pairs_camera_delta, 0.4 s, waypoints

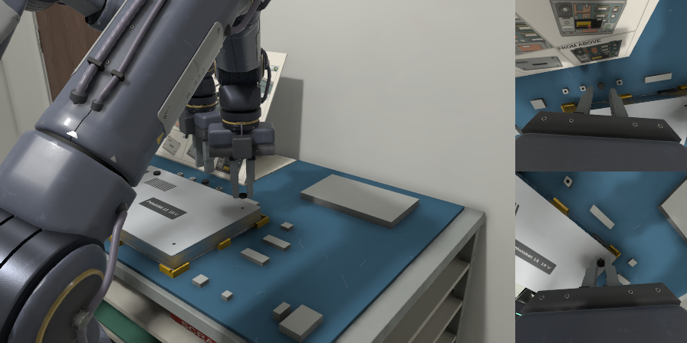R -27 33 842, 1 92 39, 100 -4 6, 14. L -113 -16 1002, 2 92 39, 56 31 -77, 30. Base. Camera 431, -2 -92 -39

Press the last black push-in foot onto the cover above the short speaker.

R: position x=-1 y=+15 z=+2 rotation rx=+0.0 ry=+0.5 rz=+0.2 grip=-14 | L: position x=+0 y=+16 z=+6 rotation rx=+0.0 ry=+0.1 rz=+0.1 | base forward=+0 left=+0 turn_left=+0.0
